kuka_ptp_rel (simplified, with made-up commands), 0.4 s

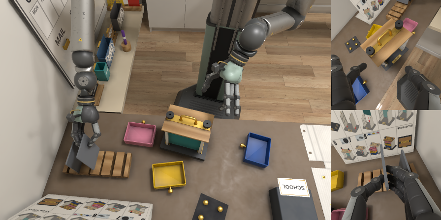R joints 72 45 -126 62 7 -3 -159, 734 -385 930, 73 17 -66, 16 -98 -8, 0, tips 0 -9 144, 23 6 147, 0 7 147, -23 8 146. L joints -10 3 -33 124 23 -77 50, 458 18 1021, 51 -28 -81, -69 -69 -19, 89, tips 0 54 145, 23 -102 130, 0 -53 147, -23 -102 129. Torso joints 931. Base. Camera 911 9 1661, -47 -19 -86, -32 95 -3

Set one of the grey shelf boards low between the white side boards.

R: PTP_REL {A1 2.57, A2 13.15, A3 -0.52, A4 21.86, A5 8.25, A6 -4.09, A7 3.17}
L: PTP_REL {A1 0.08, A2 -0.07, A3 0.11, A4 0.12, A5 0.02, A6 -0.24, A7 -0.10}
L: GRIP(89.8)
SET_torso({t1 -1.4})
